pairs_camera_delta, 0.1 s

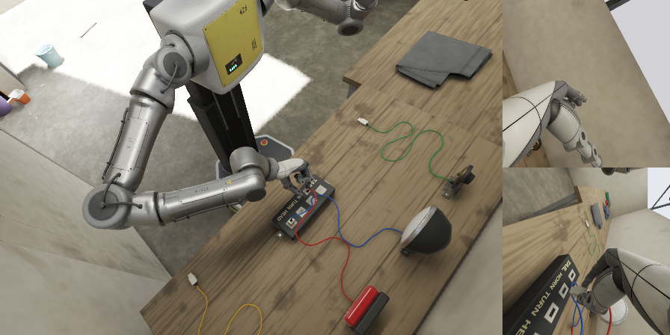R 166 66 817, 54 73 42, 70 -67 25, 6, tips 16 33 134, 18 62 135, 7 49 67, -11 47 60. L 427 -406 587, -2 78 -63, -100 2 5, 104, tips 9 10 133, 25 -112 135, 6 -113 135, -11 -113 131. Camera 1728, -17 -48 -86

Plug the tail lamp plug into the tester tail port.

R: position x=+33 y=-17 z=+12 rotation rx=-5.4 ry=+9.6 rz=-4.7 grip=-6 thumb thumb_x=+5 thumb_y=+39 thumb_z=-19 index index_x=+7 index_y=-37 index_z=-21 middle middle_x=+0 middle_y=+0 middle_z=+0 ring ring_x=+0 ring_y=+0 ring_z=+0 | L: position x=+0 y=+0 z=+0 rotation rx=-0.1 ry=+0.0 rz=+0.0
